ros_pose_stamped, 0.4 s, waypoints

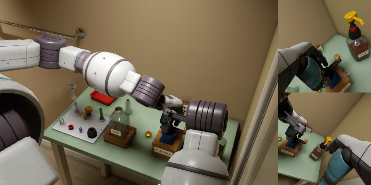R 484 -479 255, 0 0 -100, 100 0 0, 119, tips 21 -14 152, 30 130 154, 6 130 155. L 599 -298 150, -1 0 -100, -100 9 1, 34, tips 22 -32 153, 34 -87 154, 9 -86 154. Camera -101 -635 918, 65 44 -62, 57 -82 0
right_pose: {position: {x: 0.4843, y: -0.4788, z: 0.2553}, orientation: {x: 0.707, y: 0.707, z: 0.000, w: 0.000}}
right_gripper: {position: 0.1190}
right_thumb: {thumb_x: 0.0213, thumb_y: -0.0135, thumb_z: 0.1519}
right_index: {index_x: 0.0300, index_y: 0.1296, index_z: 0.1536}
right_middle: {middle_x: 0.0057, middle_y: 0.1302, middle_z: 0.1545}
left_pose: {position: {x: 0.5987, y: -0.2982, z: 0.1496}, orientation: {x: 0.675, y: -0.737, z: -0.005, w: 0.002}}
left_gripper: {position: 0.0344}
left_thumb: {thumb_x: 0.0216, thumb_y: -0.0319, thumb_z: 0.1528}
left_index: {index_x: 0.0335, index_y: -0.0874, index_z: 0.1543}
left_middle: {middle_x: 0.0088, middle_y: -0.0860, middle_z: 0.1541}

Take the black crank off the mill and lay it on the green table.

right_pose: {position: {x: 0.4841, y: -0.4790, z: 0.2546}, orientation: {x: 0.707, y: 0.707, z: 0.000, w: 0.000}}
left_pose: {position: {x: 0.5984, y: -0.2983, z: 0.1491}, orientation: {x: 0.675, y: -0.737, z: -0.005, w: 0.002}}
left_gripper: {position: 0.0192}
left_thumb: {thumb_x: 0.0216, thumb_y: -0.0402, thumb_z: 0.1531}
left_index: {index_x: 0.0335, index_y: -0.0775, index_z: 0.1542}
left_middle: {middle_x: 0.0088, middle_y: -0.0764, middle_z: 0.1541}
